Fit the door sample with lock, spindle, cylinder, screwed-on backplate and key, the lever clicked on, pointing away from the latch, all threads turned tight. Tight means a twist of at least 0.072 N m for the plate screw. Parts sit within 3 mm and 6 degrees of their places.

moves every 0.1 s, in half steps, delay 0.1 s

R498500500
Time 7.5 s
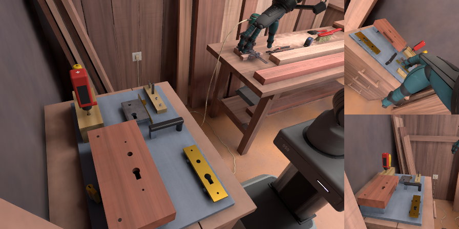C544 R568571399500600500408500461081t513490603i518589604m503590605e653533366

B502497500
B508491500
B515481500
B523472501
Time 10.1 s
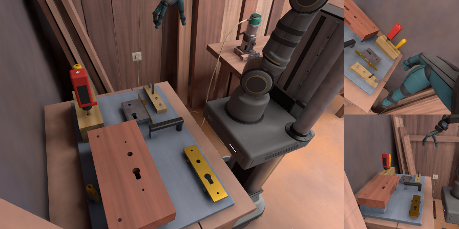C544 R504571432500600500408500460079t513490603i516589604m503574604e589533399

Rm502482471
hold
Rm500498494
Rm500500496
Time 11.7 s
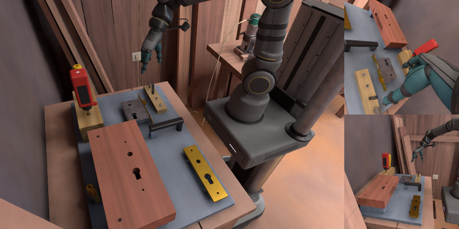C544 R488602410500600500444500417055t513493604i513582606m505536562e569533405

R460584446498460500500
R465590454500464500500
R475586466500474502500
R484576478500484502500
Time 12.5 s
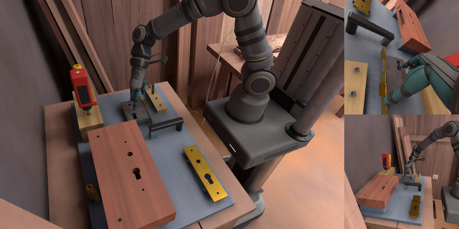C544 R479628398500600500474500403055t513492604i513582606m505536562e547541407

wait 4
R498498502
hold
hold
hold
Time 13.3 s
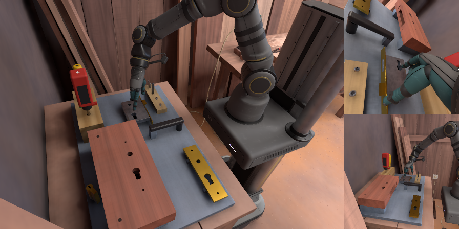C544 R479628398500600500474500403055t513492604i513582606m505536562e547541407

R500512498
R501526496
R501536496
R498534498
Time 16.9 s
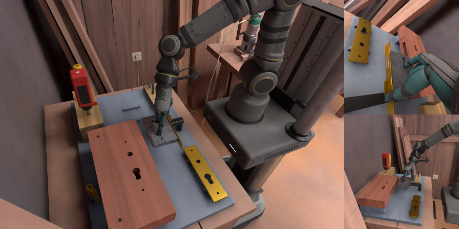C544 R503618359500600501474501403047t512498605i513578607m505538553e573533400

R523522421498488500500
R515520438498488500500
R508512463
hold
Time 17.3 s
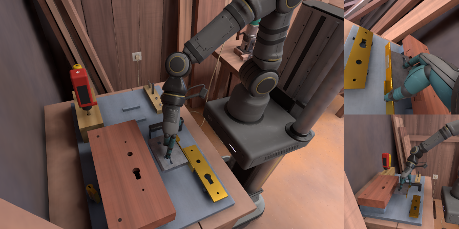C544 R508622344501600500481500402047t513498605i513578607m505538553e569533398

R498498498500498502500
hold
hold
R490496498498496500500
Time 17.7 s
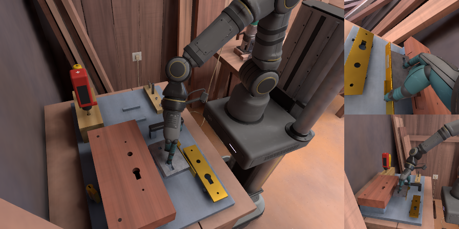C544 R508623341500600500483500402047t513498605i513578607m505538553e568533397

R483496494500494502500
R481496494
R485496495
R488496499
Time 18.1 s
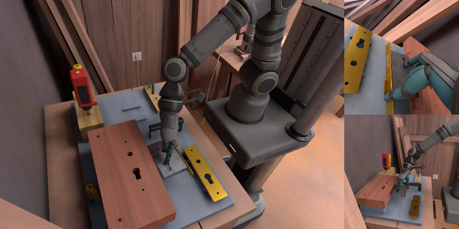C544 R506623341499600501485500401047t513498605i513578607m505538553e566534396

R489496504
R491496504
R493496503498502500500
R490496498498506500500
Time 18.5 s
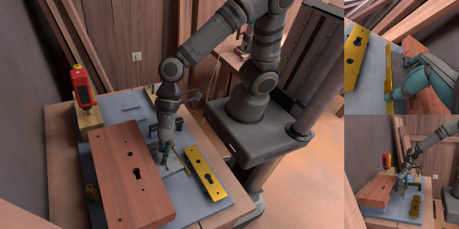C544 R504623340499600501485500401047t513498605i513578607m505538553e565534396

R489498494500510500500
R486498489500512500500
R486498489500512500500
R490496492
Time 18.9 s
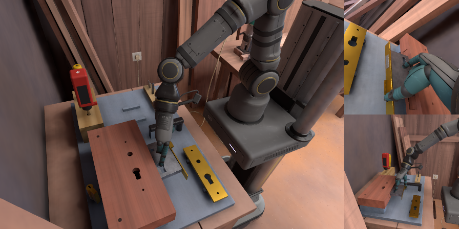C544 R503623339500600501481500402047t513498605i514578607m505538553e564534396

hold
R498496500498502502500
hold
hold
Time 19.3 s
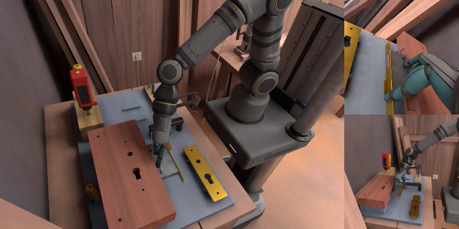C544 R501623338499600500477500403047t514498605i513578607m505538553e563534396

R500496500500500500500
hold
hold
R500500502t502531499i501473500
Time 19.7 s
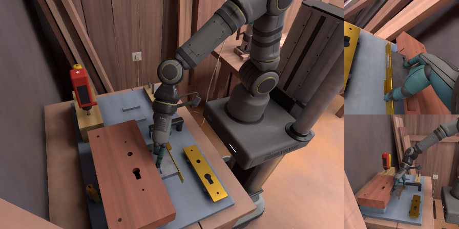C544 R501622338499600500477500403047t514498605i513578607m505538553e563534396

Rt500510501i500491501
Rt500499500i500501500
Rt500499500
Rt500499500
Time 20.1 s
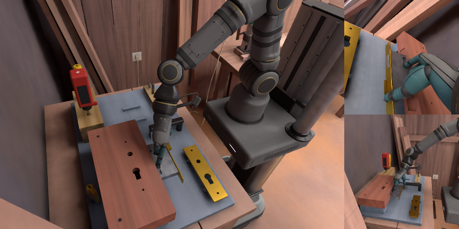C544 R501623338499600500477500403049t513497605i513580606m505538553e563534396

Ri500499500
hold
Ri500499500
Ri500499500
Rt500502501
R500496502
R500480500498502500500
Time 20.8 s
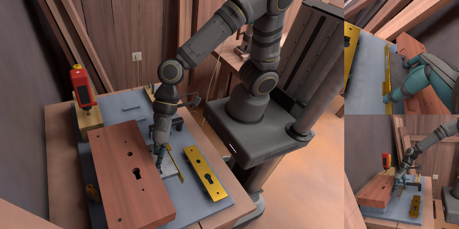C544 R501623338499600500477500403052t514495605i513580606m505538553e563534396

R502462498493504503500t500503501
R508460491482508506500
R515472487473514511500t500498499i500504499m500499503
R518486483466516513500t499497499i499507498m500500505
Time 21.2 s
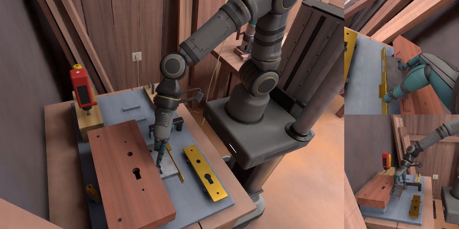C544 R502617337497600496475495403047t514497606i513576607m505538553e567533397

R518492483464518513500t499496499i500508498m500500505
R518492483463518512500m500500505
R516496483463518510500i500506499m500500504
R508508483467516509500m500499504
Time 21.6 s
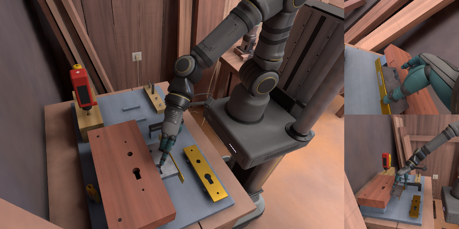C544 R505615333488596475466472410053t513494605i513581606m505537558e574532398

R497520485476512507500
R477522483485506505500
R461512481
R449504479
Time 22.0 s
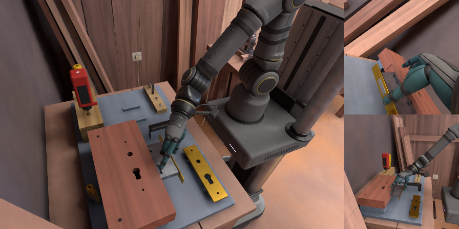C544 R505617330481590461461457419055t513494604i513585605m505536562e571533397

R445500478
R442500475t493508502
R443502478t492513505
R455502482t489513504
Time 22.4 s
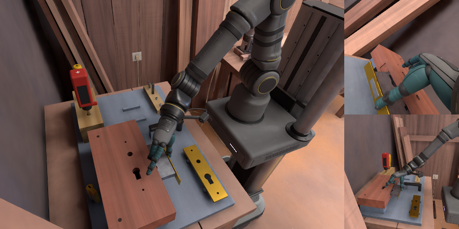C544 R497618326481590460460456419063t520485602i513585605m505536562e563534395

R472498490t493509502
R483498494t493507501
Rt495506501
R494498499t494507501
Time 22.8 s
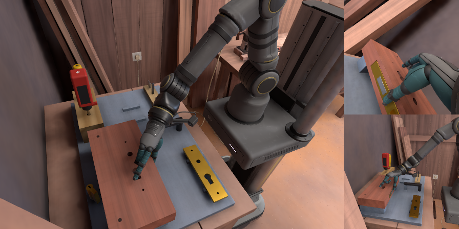C544 R491618323481590460461456419056t514492604i513585605m505536562e558536394

Rt493508501
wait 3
R511486517t494508501i500499500
R526474538500500500500t498504501i500493500
R531456566t500501500i500488500
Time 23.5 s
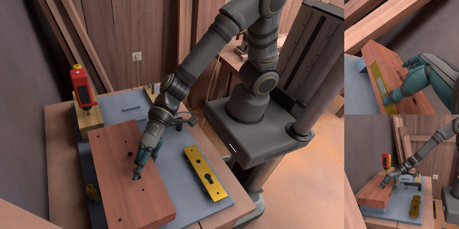C544 R492618324481590460461456419055t512493604i513585605m505536562e559536394

R526450587503504497500i500488500
R512458607506510491500i500488500
R501474619509518486500t501499500i500488500
R493490627512524482500i500488500
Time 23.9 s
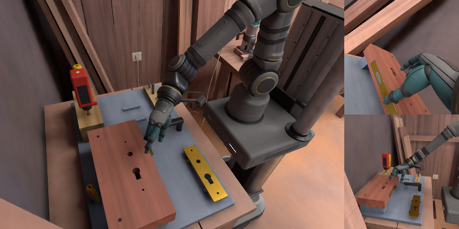C544 R496610338481590461458457420047t512495604i513571605m505536562e573533399

R490498631514528481500i500488500
R488502632514530481500t500512501i500493499m500500499
R488504630514530481500t500503500i500498500m500501500
R488504630516530481500t500506500i500498500
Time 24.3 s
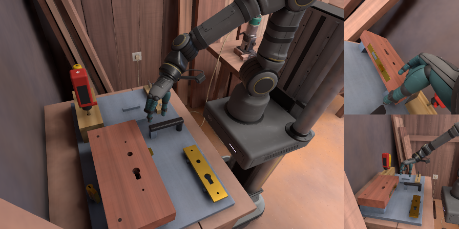C544 R495609361486595471441468425039t513496605i513558605m505536562e581532401

R488504632518530483500t500507499m500500501
R488504632518532483500t500510500
R488504632517532485500t500510500
R488504632517532485500t500511500
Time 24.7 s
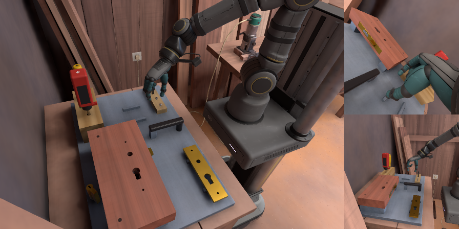C544 R493609385491598482426482435028t513506605i513556605m505536563e583532402

R488506630519532488500t500511500
R488516622519530488500t500512500
R490530610517528489500t500510498i501489497m500500499
R493544578512520492500t502523493i504476491m500500497
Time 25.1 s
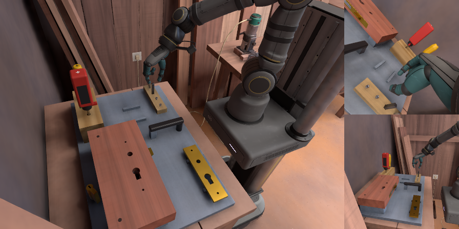C544 R491611408497600494414494450016t513518605i513556605m505536563e580532403

R496550546507512495500t500501500i499500500m500501500
R498538518t500498501i499510502m500500501
Ri498515504
R498504500502500500500
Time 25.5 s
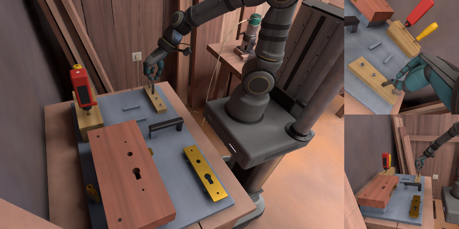C544 R490619419500600499409500458004t513527603i514548604m505537562e574533405

hold
hold
hold
hold
R500510500
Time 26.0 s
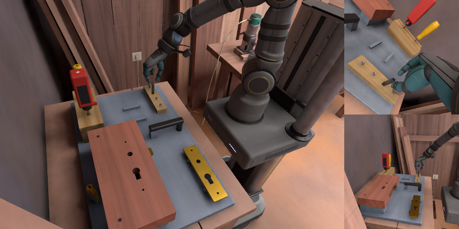C544 R490619419500600500409500458010t513524604i513555605m505536563e573533405

R500522500500498500500
R500528500
R498528500
R498518500
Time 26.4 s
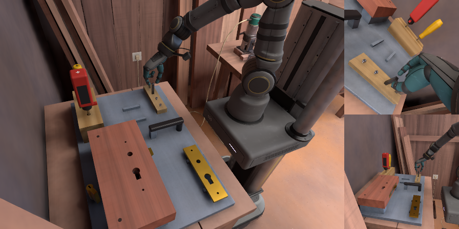C544 R490623419500600500410500457010t513524604i513555605m505536563e572533405

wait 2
R500500500
hold
Rt500502500i500499500
Rt500504500i500497500
hold
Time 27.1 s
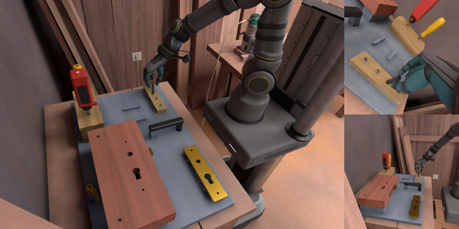C544 R490625419500600500410500457009t513524604i513555605m505536563e570533405

Rt500504500i500496500
Rt499504500i500496500
hold
Rt499504500i500496500
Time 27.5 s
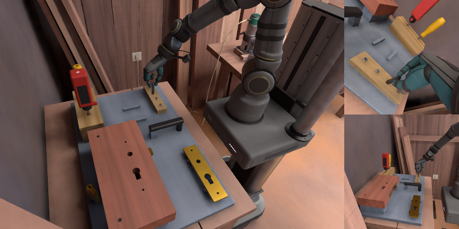C544 R490625419500600500410500457002t513529604i513551605m505536563e570533405

Rt500504500i500496500
Rt500504500i500496500
Rt501502499i501498499
Rt501506498i501494498m500500498
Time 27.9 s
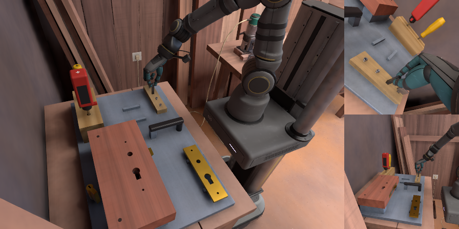C544 R490625419500600500410500457000t512531605i513549606m505536563e570533405

Rt501507497i501493497m500500497
Rt501508497i501492497
Rm500500497
Rm500500497
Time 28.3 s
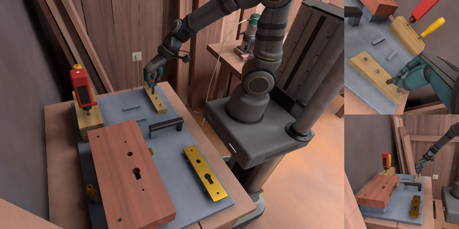C544 R490625419500600500410500457000t513531604i513548605m505537560e570533405

Ri501493498
hold
Rm500500497
R498496500
R498476500
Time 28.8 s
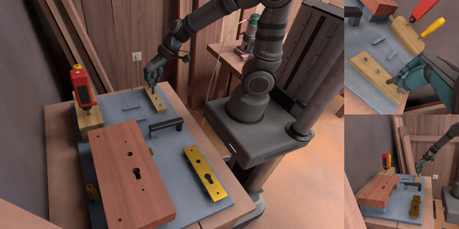C544 R490625419500600500410500457000t513532604i513548605m505537556e570533405

R498452498m500500498
R501430486
R501420467
R501418439m500501498
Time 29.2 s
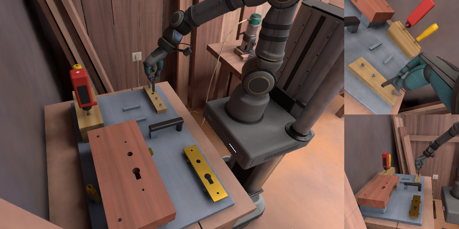C544 R491616418500600500410500457000t513532604i513548605m506537554e575532404

R502424415e557502471
R500436396
R494450386
R487464379
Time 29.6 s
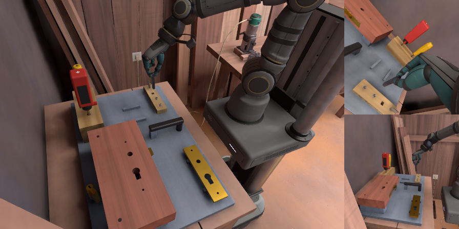C544 R491602402500600500410500457000t513532604i513548605m506538553e585533400

R482478373498502500500
R480488373
R478494373
R476496374
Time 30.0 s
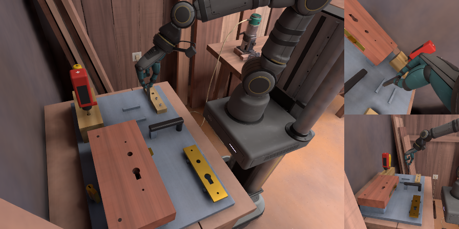C544 R488599380500600500409500458000t513532604i513548605m506538552e587533398

R477496372
R477496372500502502500
R477496372
R478498376498502500500
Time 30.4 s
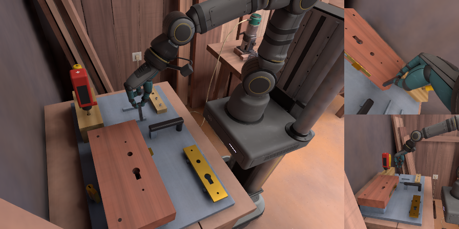C544 R484598356500600501409501458000t513532604i513548605m506538552e579532397

R478500383
R483510406
R488518434498502502500
R493516466
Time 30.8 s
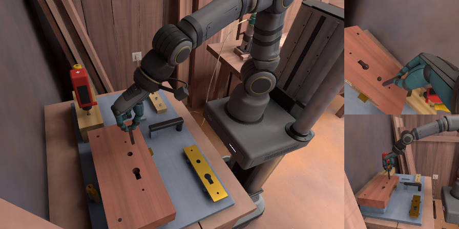C544 R481599337501600500409501459000t513532604i513548605m506538552e565534397

hold
hold
hold
hold
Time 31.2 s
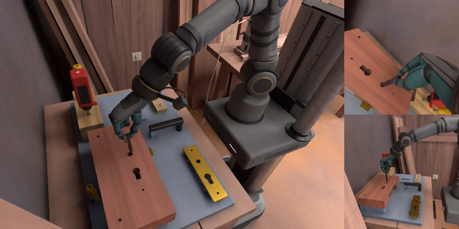C544 R481600333500600499408500460000t513532604i513548605m506538552e561535396

hold
hold
R498500502
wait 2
R502506502496498507500
R503510503495498513500
R503516503495498513500
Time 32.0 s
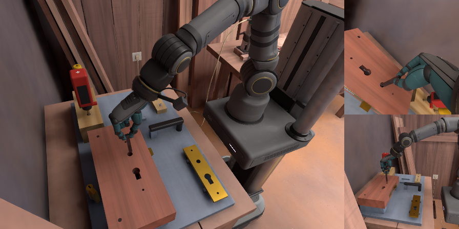C544 R481601334498600498409498459000t513532604i513548605m506538552e562535396

R502518500
R500520500
R498520500
R498520502
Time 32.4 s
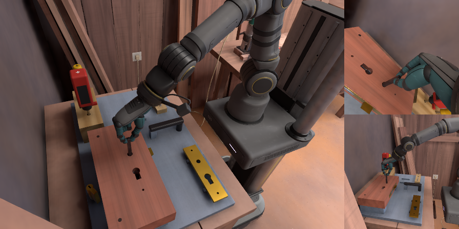C544 R481605334494600497409493459000t513532604i513548605m506538552e564534396

R498520502
R500514502
Rt500507498i501492497
hold
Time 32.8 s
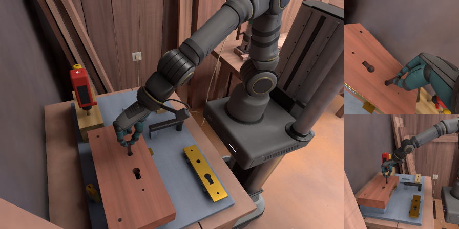C544 R481608334494600497409493459000t513532604i513548605m506538552e562535396

hold
R498510500
R500520500
R500526502
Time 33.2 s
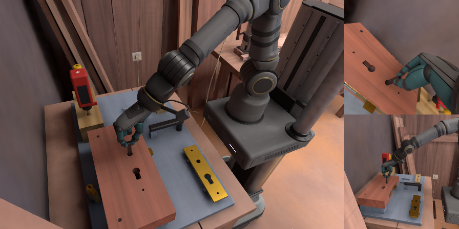C544 R481609334494600497409493459000t512531604i513547605m506538552e562535396

R498522502
R498514502
R500506500
hold
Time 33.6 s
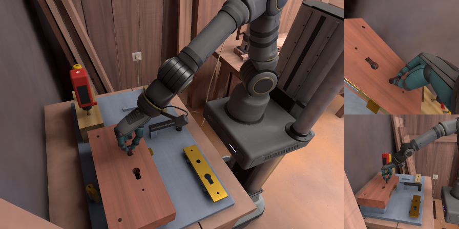C544 R481612334494600497409493459000t512531604i513547605m506538552e560535396

hold
R498500502
Rt501506498i501495498
Rt500502499i500498499
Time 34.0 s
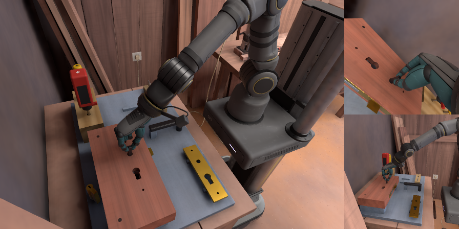C544 R481613334494600497409493459000t512531604i513547605m506538552e560535396

Rt500499500i500501500
Rt500498500i500501500
Rt500498500i500502500
Rt500497500i500502500
Rt500497500i499503500
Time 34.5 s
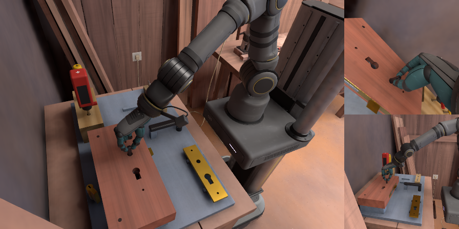C544 R481613334494600497409493459002t512529604i513549605m506538552e560535396

Rt500497500m500499502
Rt501498500i500502500m500499504
Rt501498500i500502500m500499507
hold
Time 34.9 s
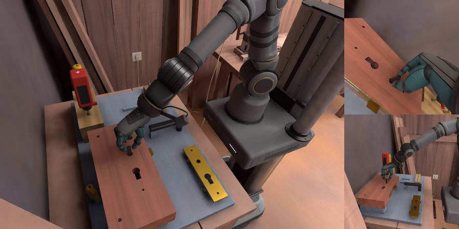C544 R481613334494600497409493459006t512526604i513552605m506537554e560535396

Rm500500503
Rm500500502
Rm500500502
hold
Rm500500502
R498496500t500496500i500504500
R493478496500492500500t500495500
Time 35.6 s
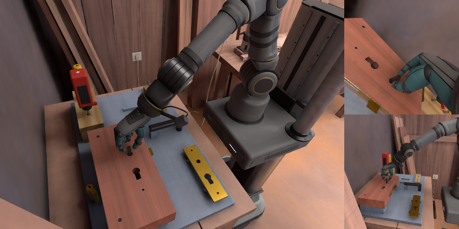C544 R481613334494600497409493459008t513525604i513554605m506536561e560535396

R488460489500480500500
R476464478502460500500e464510525
R466480470503444503500e431524536
R457494464503434505500
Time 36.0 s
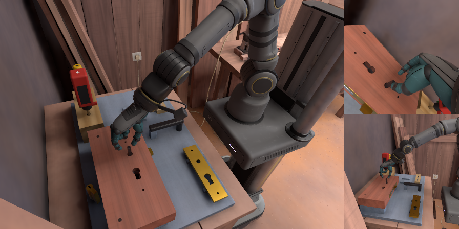C544 R479608332494600497415493449014t512521604i513557605m506536562e559536397

R455498464503430505500
R455500462503428505500
R455500462503428505500
R455502462503428505500
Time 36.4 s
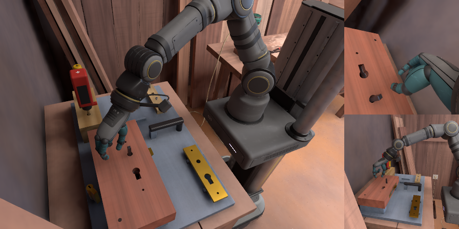C544 R471607325493600497444493418014t512520604i513558605m506536562e540545405

R455504462503428505500
R453516461505430503500
R455528464505434503500
R465546472504452499500
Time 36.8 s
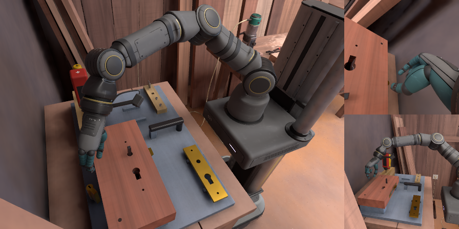C544 R463608318492600496486495401014t512520604i513558605m506536562e523563401

R477552485503472497500
R487538495503490497500
R494516499
hold
